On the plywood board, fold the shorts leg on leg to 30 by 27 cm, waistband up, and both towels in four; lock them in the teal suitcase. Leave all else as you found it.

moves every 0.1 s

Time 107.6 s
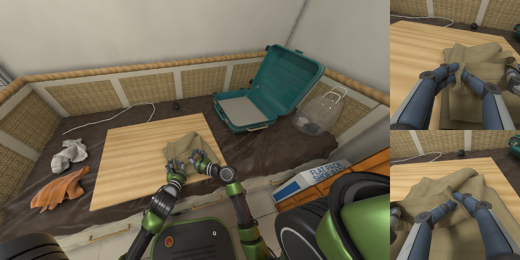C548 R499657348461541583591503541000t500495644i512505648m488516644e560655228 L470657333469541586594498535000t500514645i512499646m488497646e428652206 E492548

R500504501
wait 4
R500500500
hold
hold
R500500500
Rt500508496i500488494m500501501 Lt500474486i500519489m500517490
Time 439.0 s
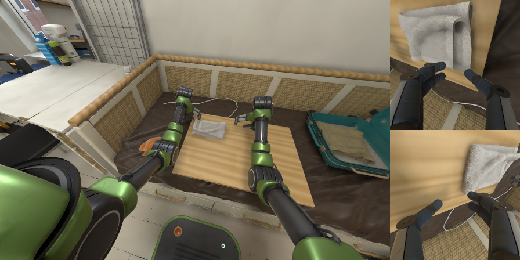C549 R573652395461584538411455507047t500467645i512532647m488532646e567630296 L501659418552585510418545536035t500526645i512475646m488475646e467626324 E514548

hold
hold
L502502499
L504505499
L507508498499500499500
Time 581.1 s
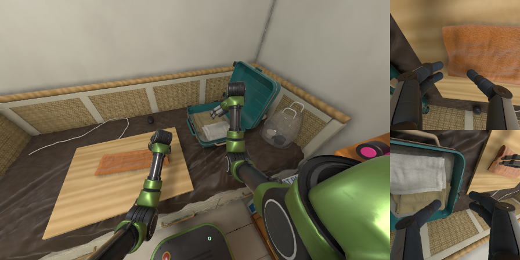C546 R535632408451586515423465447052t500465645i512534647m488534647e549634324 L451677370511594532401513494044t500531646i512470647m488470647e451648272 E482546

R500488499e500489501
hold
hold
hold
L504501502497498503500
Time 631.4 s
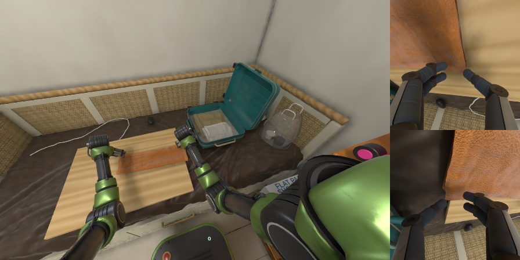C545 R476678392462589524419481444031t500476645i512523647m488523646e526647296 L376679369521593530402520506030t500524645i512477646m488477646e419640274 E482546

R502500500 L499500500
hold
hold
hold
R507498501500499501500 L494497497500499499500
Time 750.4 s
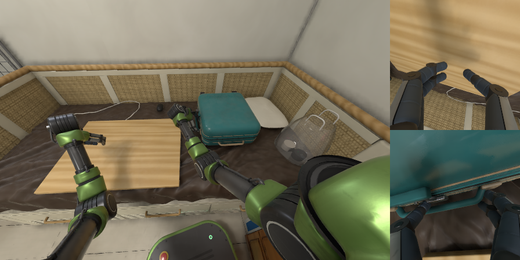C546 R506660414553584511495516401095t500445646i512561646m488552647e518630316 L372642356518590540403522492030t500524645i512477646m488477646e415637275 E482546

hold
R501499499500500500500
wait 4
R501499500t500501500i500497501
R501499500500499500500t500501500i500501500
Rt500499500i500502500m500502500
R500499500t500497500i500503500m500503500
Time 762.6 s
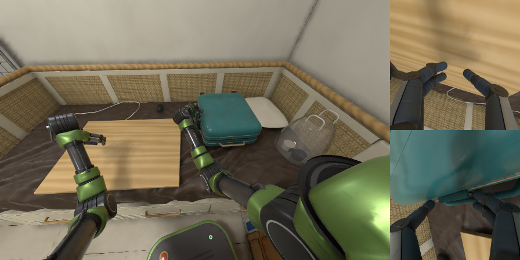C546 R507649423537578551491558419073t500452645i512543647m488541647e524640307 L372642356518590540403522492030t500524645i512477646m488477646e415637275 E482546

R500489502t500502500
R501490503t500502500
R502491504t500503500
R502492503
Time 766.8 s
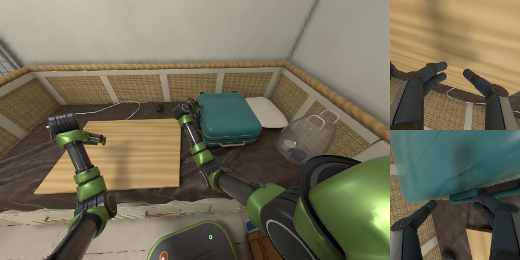C546 R507642425537577551491558419067t500457645i512540647m488541647e523638310 L372642356518590540403522492030t500524645i512477646m488477646e415637275 E482546

R500503499i500496500
R498502499
R495502499i500497500
R491500499
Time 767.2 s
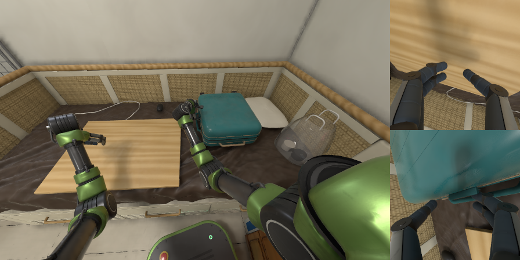C546 R506643425537577551491558419066t500457645i512538647m488541647e523638310 L372642356518590540403522492030t500524645i512477646m488477646e415638275 E482546

R489500499i500499500
R491499499i500503500
Ri500504500
R498499499i500504500
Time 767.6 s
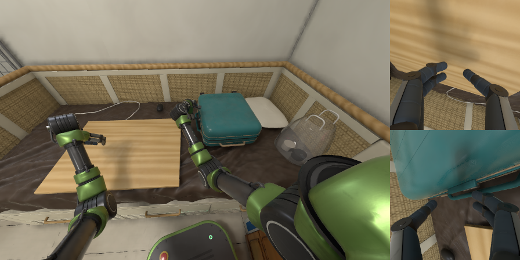C546 R504643425537577551491558419067t500457645i512540647m488541647e521637310 L372642357518590540403522492030t500524645i512477646m488477646e415637275 E482546

hold
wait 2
R500495499499500501500t500505500i500495500m500495500
R500490499498500502500
R499486499497500504500t500505500i500495500m500495500
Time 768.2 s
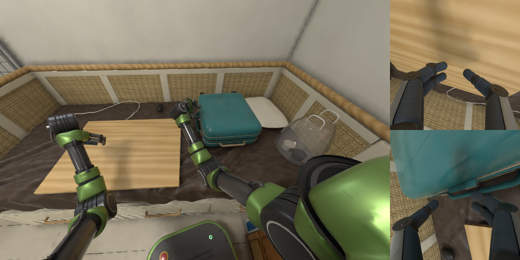C546 R503642425536578550490557418060t500461645i512538647m488538647e521637310 L372642356518590540403522492030t500524645i512477646m488477646e415638275 E482546

R499484498496500504500t500505500i500495500m500495500
R499483498495499505500t500505500i500495500m500495500
R500481498495499504500t500505500i500495500m500495500
R500480498494499505500t500505500i500495500m500495500
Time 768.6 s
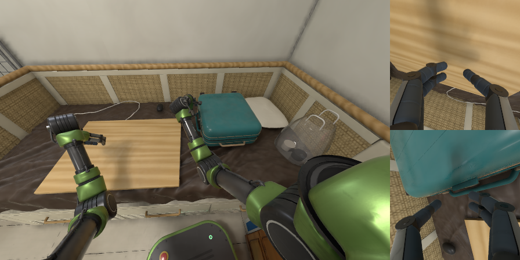C546 R503636424532583546488552415050t500466645i512533647m488533647e520634313 L372642356518590540403522492030t500524645i512477646m488477646e415638275 E482546

R501481498494499505500t500505500i500495500m500495500
R501481498493500506500t500505500i500495500m500495500
R503481498493500506500t500505500i500495500m500495500
R506481498493499507500t500505500i500495500m500495500
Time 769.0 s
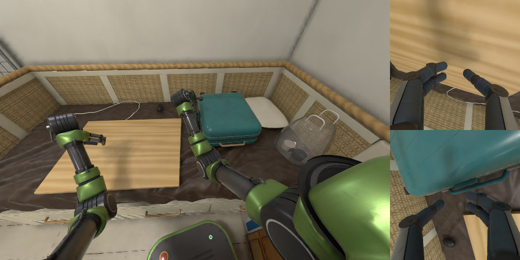C546 R503632424527587541486546412040t500471645i512528647m488528647e520630317 L372642356518590540403522492030t500524645i512477646m488477646e415637275 E482546

R511480498493499507500t500505500i500495500m500495500
R516481498492499507500t500505500i500495500m500495500
R520482498492499507500t500505500i500495500m500495500
R523484498491499507500t500505500i500495500m500495500
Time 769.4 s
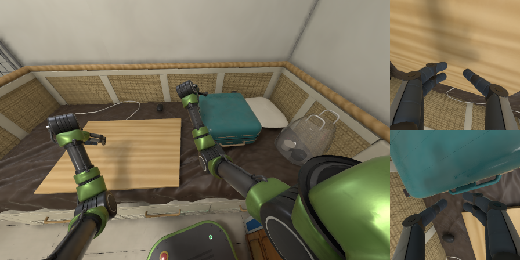C546 R507625423519593533484536408027t500478645i512521647m488522647e522627321 L372642356518590540403522492030t500524645i512477646m488477646e415637275 E482546

R524487498492499507500t500505500i500495500m500495500
R523491498492499507500t500505500i500495500m500495500
R522495498494499506500t500505500i500495500m500495500
R521498499495500505500t500505500i500495500m500495500
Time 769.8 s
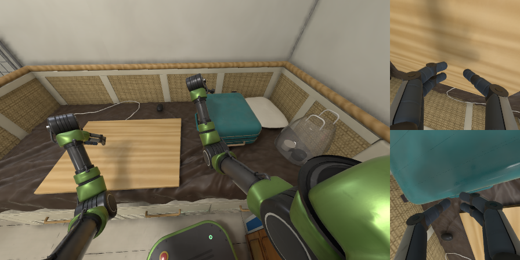C546 R514623422512596525482527405015t500484645i512516647m488516647e527624325 L372642356518590540403522492030t500524645i512477646m488477646e415638275 E482546

R520500499496500504500t500505500i500494500m500495500
R519502499496500503500t500505500i500494500m500495500 L500499499
R518504499496500503500t500505500i500494500m500495500
R517505499497500503500t500505500i500494500m500494500
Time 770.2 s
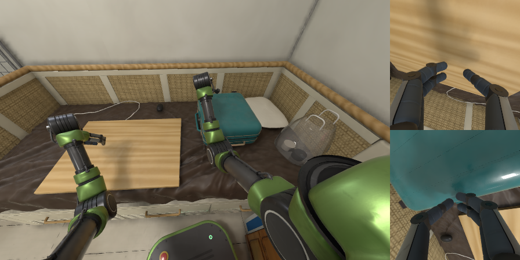C546 R520624422509597521481522404003t500490645i512509647m488510647e531624327 L372642356518590540403522492030t500524645i512477646m488477646e415638275 E482546

R516506499497500503500t500505500i500494500m500494500
R515507499498499502500t500505500m500494500
R513507499498499502500t500507497i500494497m500494497
R509505499t500516491i500486493m500487493
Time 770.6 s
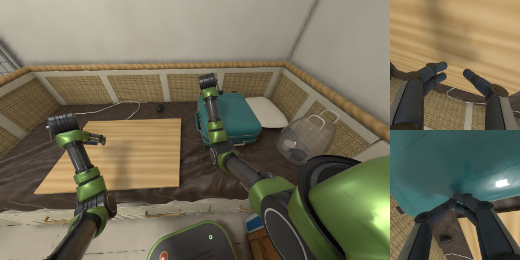C546 R525626422506598518482519404000t500495645i512504646m488504646e534625327 L372642356518590540403522492030t500524645i512477646m488477646e415638275 E482546

Rt500522487i500482491m500482491
Rt500519489i500484492m500485492
Rt500511494i500490495m500491496
Rt500504498i500496498m500497498
Rt500498501i500501501m500501501
R500501499m500501501
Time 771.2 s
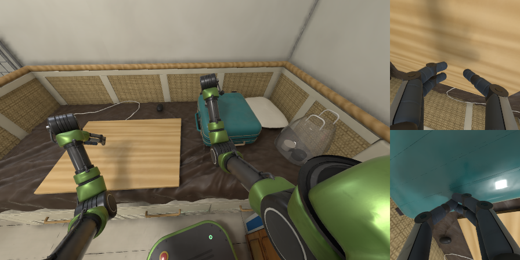C546 R525627422505598518482519403000t500497644i512503646m488503645e535625327 L372642356518590540403522492030t500524645i512477646m488477646e415638275 E482546

R500503499
R500505499
R501506500i500499499
R501506500
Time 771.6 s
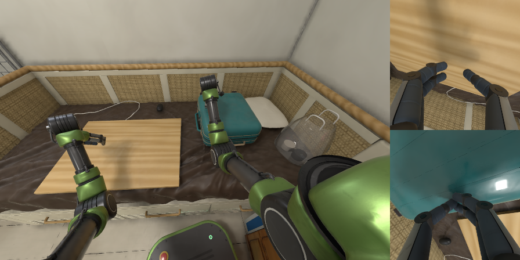C546 R525628422506598518482519403000t500496644i512503646m488504646e535626326 L372642356518590540403522492030t500524645i512477646m488477646e415638275 E482546

R501505499
R500505499
R500504499
R500504499
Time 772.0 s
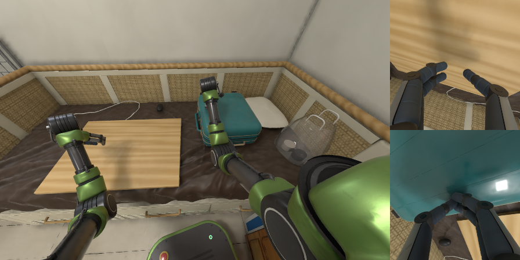C546 R525630422505598518482519403000t500496644i512504646m488504646e535627326 L372642356518590540403522492030t500524645i512477646m488477646e415638275 E482546

R500504499
R500504499
R501504499
R501506500
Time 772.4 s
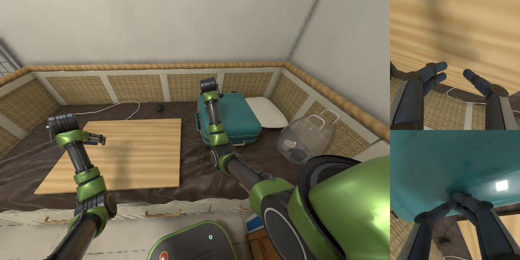C546 R525631422505598518482519404000t500495644i512503646m488503646e535628325 L372642356518590540403522492030t500524645i512477646m488477646e415638275 E482546

R501507500
R501508500
R501509500
R501510500
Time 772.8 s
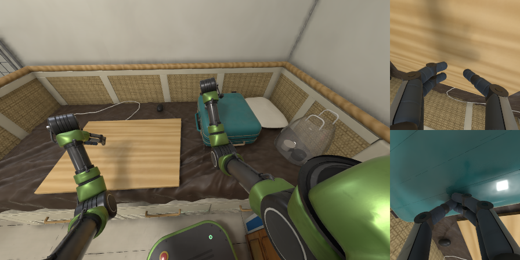C546 R525631423505598519482519404000t500495644i512503645m488502645e536628326 L372642357518590540403522492030t500524645i512477646m488477646e415638275 E482546

R501512500
R501513501t500505497i500497499m500498499
R501514501t500515491i500489495m500490495
R501516501t500524484i500482490m500483490
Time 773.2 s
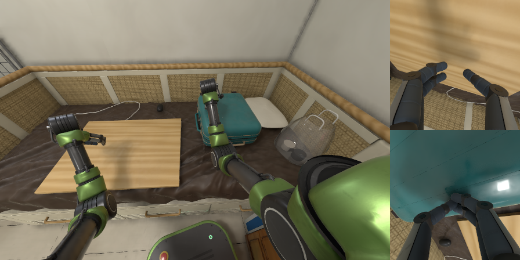C546 R525632423505598519482520404000t500497643i512501644m488501644e536628326 L372642357518590540403522492030t500524645i512477646m488477646e415638276 E482546

R501516499t500524485i500482490m500483491
R500517498
R500518497t500522487m500484492
hold
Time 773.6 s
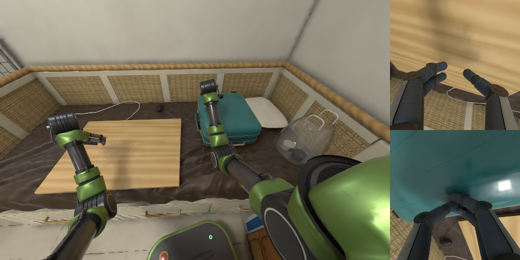C546 R525632424505598520481521404000t500498641i512499643m488499643e536629325 L372642357518590540403522492030t500524645i512477646m488477646e415638276 E482546

R500519498
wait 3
R500511497t500515493i500491496m500492496 Lt500509500i500491500m500491500
R500502497t500483509i500521508m500522508 Lt500517500i500482500m500483500
R500493496t500447510i500557508m500562508 Lt500524500i500475500m500476500
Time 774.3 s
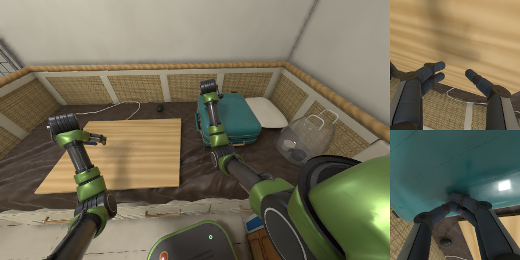C546 R525631423505598520481520404000t500497643i512500644m488500644e536628326 L372642357518590540403522492044t500531645i512470647m488470646e415638276 E482546

R500484496t500430504i500567505m500571504 Lt500527500i500472500m500473500
R499478495t500445498i500568499m500572497 Lt500527500i500472500m500474500
R499478494t500468493i500555490m500561487 Lt500528500i500476501m500476501
R497473493i500532488m500539484 Li500486500
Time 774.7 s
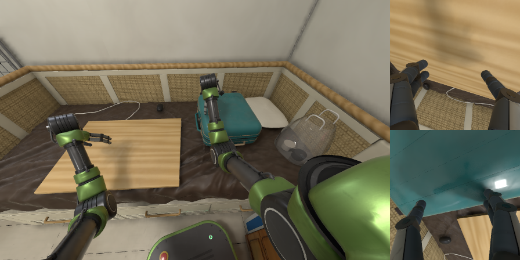C546 R525626422505598518482518403123t500430648i512570649m488572647e535625327 L372642357518590540403522492110t500565646i512437648m488438647e415637275 E482546

R495468490t500494498i500508497m500507497 Li500489499m500488499
R490469486i500496501m500492503
R486471482i500492503m500488506 Lm500496499
R481473478i500494502m500492504
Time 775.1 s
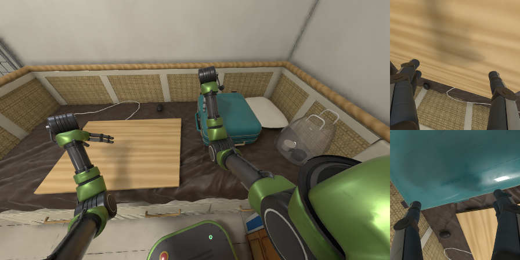C546 R522616418505598518482519403126t500424646i512577645m488578645e532622329 L372642356518590540403522492126t500575646i512426647m488427647e415637275 E482546

R478475475
R476477473
R474480471
R474484471
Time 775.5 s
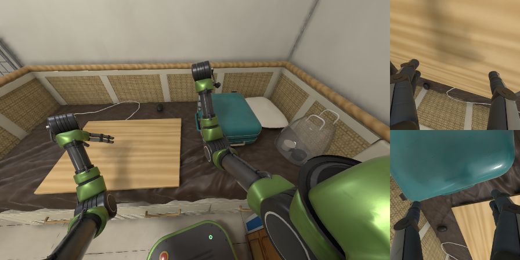C546 R515608410505598518482519404126t500424646i512574646m488574647e527621328 L372642356518590540403522492126t500575646i512426646m488426646e415637275 E482546

R474487471
R476490472
R479493475
R485495483
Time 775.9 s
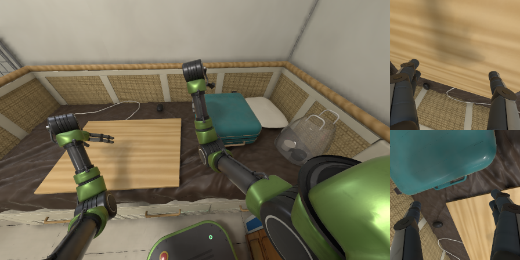C546 R507605401506598518482519404126t500424646i512574646m488574647e522621325 L372642356518590540403522492126t500575646i512426646m488426646e415637275 E482546

hold
hold
hold
R501500499
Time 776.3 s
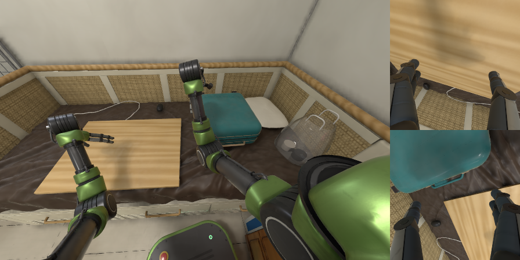C546 R505604399506598518482519403126t500424646i512574646m488574647e520621325 L372642356518590540403522492126t500575646i512426646m488426646e415637275 E482546

hold
hold
hold
hold
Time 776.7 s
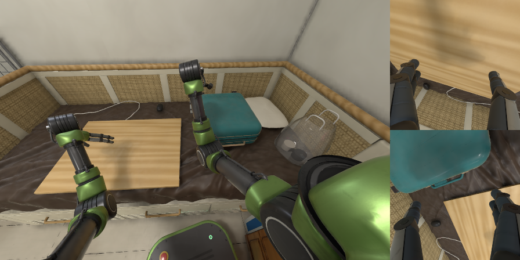C546 R505604399506598518482519403126t500424646i512574646m488574647e520622325 L372642356518590540403522492126t500575646i512426646m488426646e415637275 E482546

hold
hold
hold
hold
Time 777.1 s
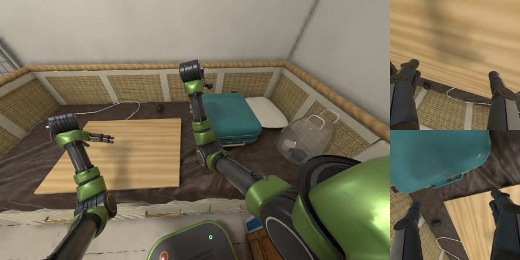C546 R505604399506598518482519403126t500424646i512574646m488574647e520622325 L372642356518590540403522492126t500575646i512426646m488426646e415637275 E482546

done
